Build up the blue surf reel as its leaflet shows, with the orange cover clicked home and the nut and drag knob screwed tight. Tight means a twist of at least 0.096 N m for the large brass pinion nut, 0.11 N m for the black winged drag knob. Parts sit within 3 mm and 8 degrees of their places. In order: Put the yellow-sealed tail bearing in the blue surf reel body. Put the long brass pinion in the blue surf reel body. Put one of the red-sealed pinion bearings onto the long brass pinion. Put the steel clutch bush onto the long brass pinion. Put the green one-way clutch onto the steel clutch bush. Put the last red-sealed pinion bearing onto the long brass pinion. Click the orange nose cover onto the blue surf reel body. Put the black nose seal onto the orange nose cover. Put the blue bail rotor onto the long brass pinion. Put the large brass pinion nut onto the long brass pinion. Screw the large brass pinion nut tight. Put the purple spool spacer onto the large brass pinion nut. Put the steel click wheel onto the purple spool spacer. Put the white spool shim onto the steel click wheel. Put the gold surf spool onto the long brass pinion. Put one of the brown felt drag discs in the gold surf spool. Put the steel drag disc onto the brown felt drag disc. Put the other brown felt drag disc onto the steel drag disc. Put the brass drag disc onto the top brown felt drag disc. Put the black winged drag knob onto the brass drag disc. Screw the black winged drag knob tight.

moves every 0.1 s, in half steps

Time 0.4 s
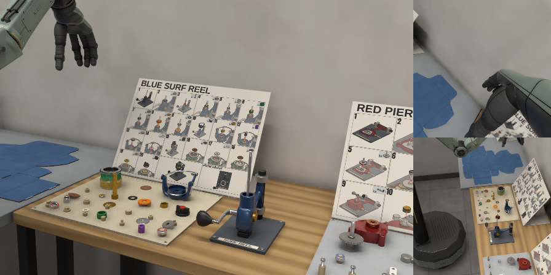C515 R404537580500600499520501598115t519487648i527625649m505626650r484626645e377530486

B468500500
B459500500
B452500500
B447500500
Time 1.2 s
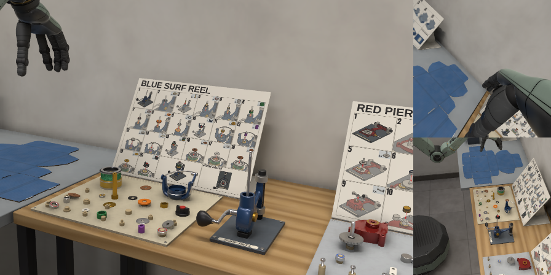C515 R394536535500600500521500598115t519487648i527625649m505626650r484626645e368530444

B455500501
B462500500
B471500500
B481500500
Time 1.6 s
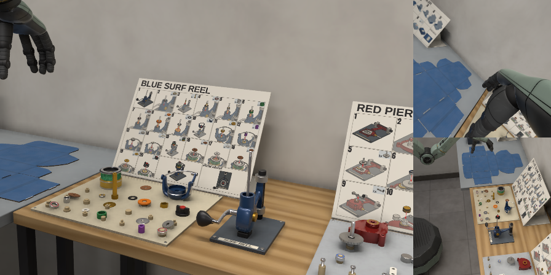C515 R391536520500600500520500598115t519487648i527625649m505626650r484626645e364530427

hold
B500500497
B503500491
B505500484
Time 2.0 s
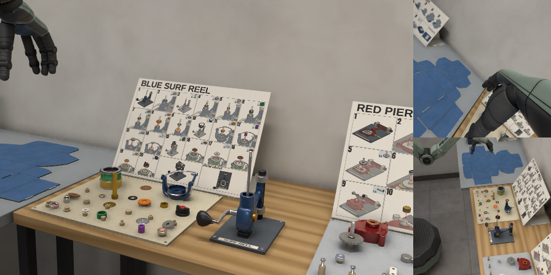C515 R394536520500600500522500598115t519487648i527625649m505626650r484626645e365530425

B507500478
R502498497 B509500472
B510500467
B512500461
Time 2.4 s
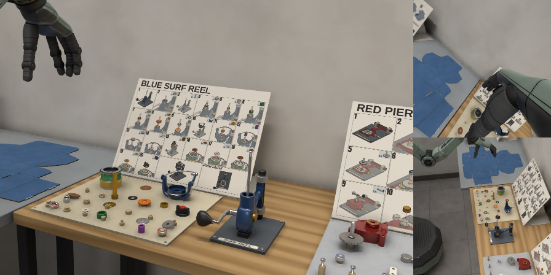C515 R410536518500600500531500595115t519487648i527625649m505626650r484626645e372530426

B514499455
R501500498 B515499450
B516499447
R501500498 B518499444
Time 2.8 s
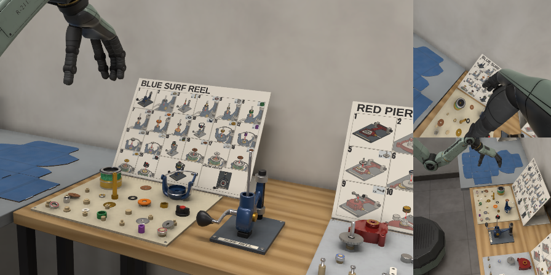C515 R438536510500600500546500589115t519487648i527625649m505626650r484626645e385530426

B519499441
R502500501 B519499437
B520499435
B521499434
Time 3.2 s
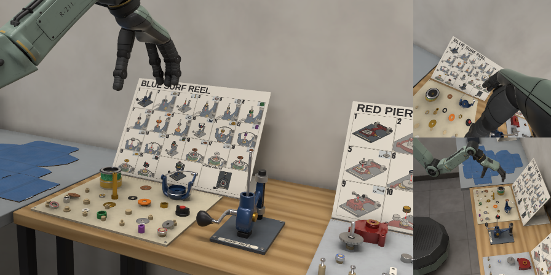C515 R470536496500600500562500578115t519487648i527625649m505626650r484626645e402530424

R501500498 B521499433
B521498432
B521498433
B520498435
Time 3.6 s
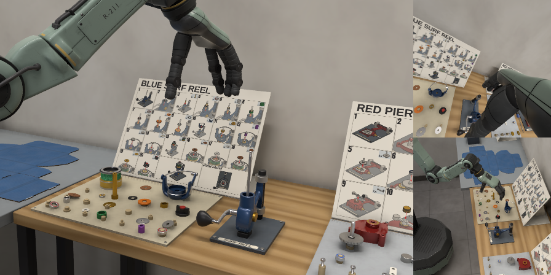C515 R502536474500600500577500564115t519487648i527625649m505626650r484626645e419530418

B519498437
B519499440
B519499443
B517499444
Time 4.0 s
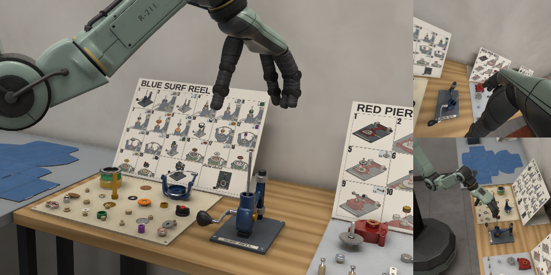C515 R524536449500600500588500548115t519487648i527625649m505626650r484626645e433530409

B516499448
B515499452
R497498500 B513499458
B511499463
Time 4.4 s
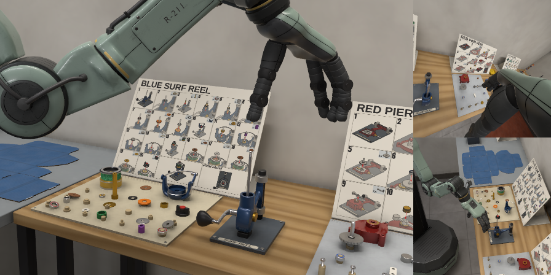C515 R538536427500600500594500535115t519487648i527625649m505626650r484626645e443530401

B509499469
R499500502 B508499475
B506499481
B504499487
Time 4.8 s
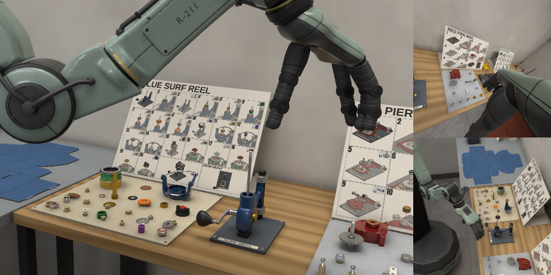C515 R544536417500600500596500529115t519487648i527625649m505626650r484626645e447530396

R498500503 B502499493
hold
R499498502
hold
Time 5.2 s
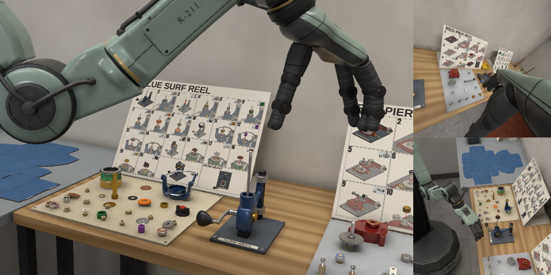C515 R544536415500600500596500528115t519487648i527625649m505626650r484626645e448530395

hold
B500500500
Rm500498500
Ri497500500m500477498r500488501
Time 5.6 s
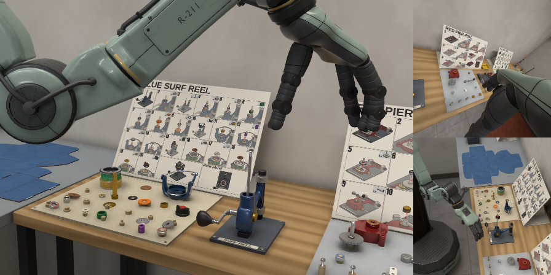C515 R544536415500600500596500528115t519487648i527625649m505624650r484626645e448530395

Ri495500500m501448482r500451492
Ri493500499m502435455r502430465
Rm502453449r503439438
Rm502479464r504471444
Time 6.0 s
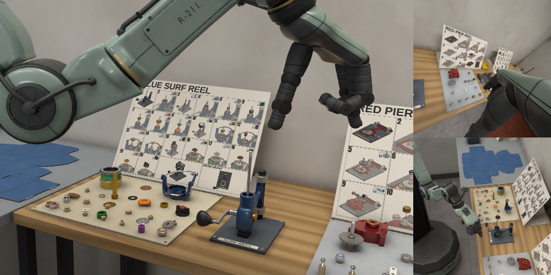C515 R544536415500600500596500527082t519487647i520621650m507555602r487550598e448530395

hold
Rm500498492
Ri499500500m500500494
R492504507500502500500t500503501i500497500
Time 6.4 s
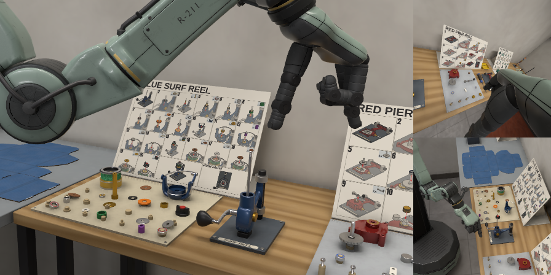C515 R544536415500600500596500528080t520487647i520620650m508552591r487548580e448530395

R480508520500504500500t500507501i500494500
R461516538500508500500t500510501i500491500
R445526556500512500500t500511500i500491500
R433532565500514500500t500510500i500490500
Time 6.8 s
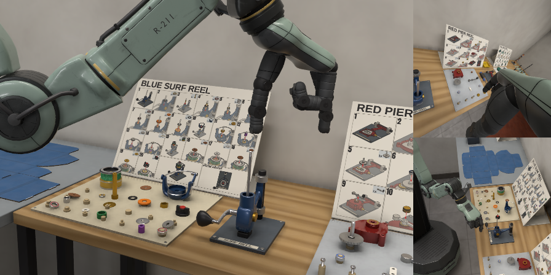C515 R534541425500600500598500520063t520499649i520609650m508553590r487548580e441534399

R428532571500516500500t500510500i500489498
R427534572502516501500t500510500i500489492
R428536571502516501500t500510495i501490486
R428534571500516500500t500511488i502491483
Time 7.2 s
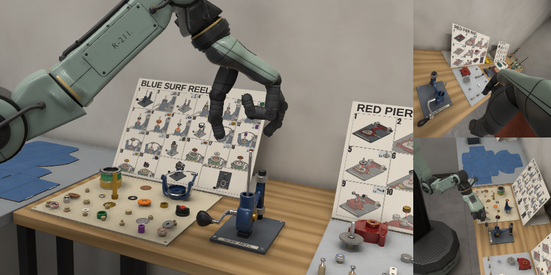C515 R518548441501600501600499507042t520512646i520594639m508553590r487548580e426541404

R427534572500514500500t501510484i502491488
R425534571500514503500t501507487i502491494
R425534571500516503500t502507491i502490499
R428534571502516501500t501508495i501489500
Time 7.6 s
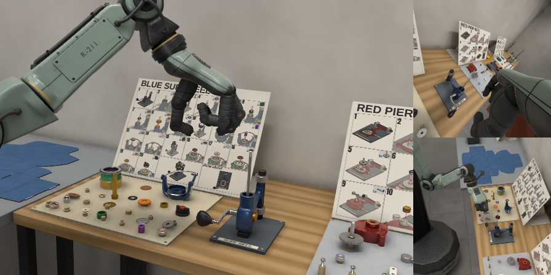C515 R501556456501600501600499495025t522523630i523582631m508553590r487548580e414544408

R428536571502516501500t501510497i501489500
R428536571502516501500t500508499i500495500
R427534572502514501500t500506500i500496500
R427534572500514503500t500507500
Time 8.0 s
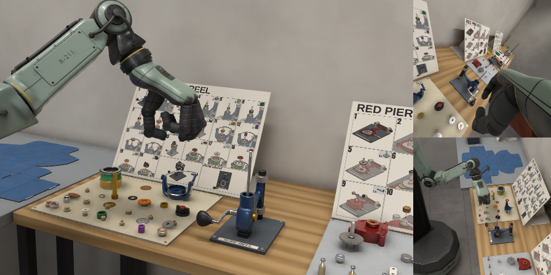C515 R487563470501600502599499484012t522532629i524575631m508553590r487548580e407545411

R428534571500516503500t500504500i500499500
R428534571502516501500t501503498i501494497m500500498r500500498
R428536571500516500500t500499500i500499500m500499500r500500499
R428538571502518501500t500502500i500501500m500500501
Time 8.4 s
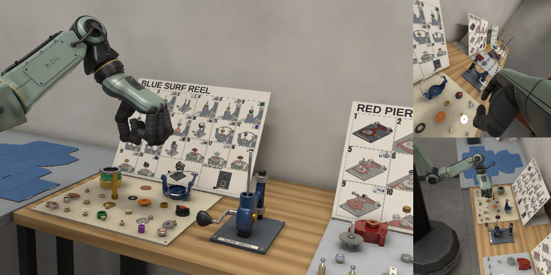C515 R468572488502600501595499470006t522536628i524571630m508552589r487548579e403544418

R428540571502518501500t500502500i500499500m500500501
R429542569502520501500t501510496i502492496m500500497r500501497
R429542569502520501500t500502500i500501500m500500499r500500501
R432544566502520501500m500500501
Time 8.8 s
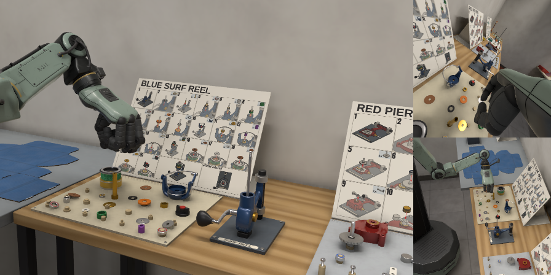C515 R452581503502600502589499455000t523542627i525569629m508552588r487548579e400540429

R437544563502520501500
R448536551502516504500i499502501
R463524535503512502500
R478512519502508501500
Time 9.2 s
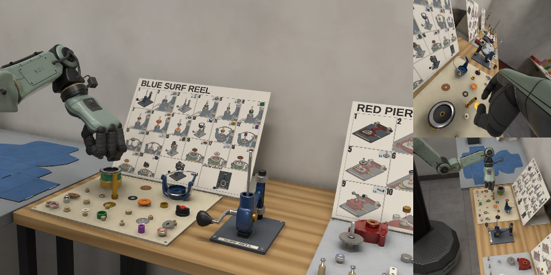C515 R442589513502600502583499445004t522539628i524573630m508552590r487548580e397535440

R492504507
hold
hold
hold
hold
